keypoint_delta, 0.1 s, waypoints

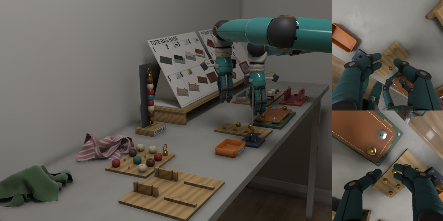R 326 412 1458, 1 100 0, 16 0 -99, 26, tips 0 -22 146, 12 21 147, -12 21 147. L 195 343 1395, 1 100 2, -13 -2 99, 26, tips 0 22 145, 12 -22 147, -12 -21 147. Base. Camera 484, -1 27 96, 100 3 0

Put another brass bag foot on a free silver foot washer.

R473514473492499493503499505t500500500i500499500m500499499 L468499480494501501501500493t500500500i500500500m500500500 B500500500
